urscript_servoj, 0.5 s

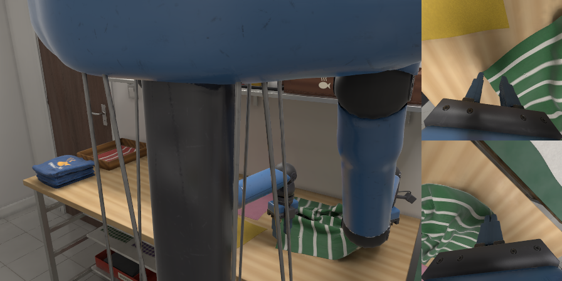R joints 1 18 79 -1 -92 -139, 571 -228 92, 10 -1 -100, -67 -74 -6, 2. L joints -20 13 79 0 -92 -102, 494 65 53, 1 1 -100, 84 -54 0, 37. Torso joints 799. Base. Camera -512 -288 724, 81 51 -30, 53 -85 -2
servoj([0.0216, 0.3198, 1.3772, -0.0098, -1.5985, -2.4290]) # right
rq_move(249) # right
servoj([-0.3531, 0.2342, 1.3813, -0.0079, -1.6102, -1.7847]) # left
rq_move(156) # left
set_torso([0.799])
set_base([0.000, 0.000, 0.0000])

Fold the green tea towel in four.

servoj([0.0219, 0.3196, 1.3775, -0.0093, -1.5981, -2.4301]) # right
rq_move(253) # right
servoj([-0.3623, 0.2383, 1.3701, -0.0042, -1.6114, -1.7666]) # left
set_base([0.000, 0.000, -0.0001])
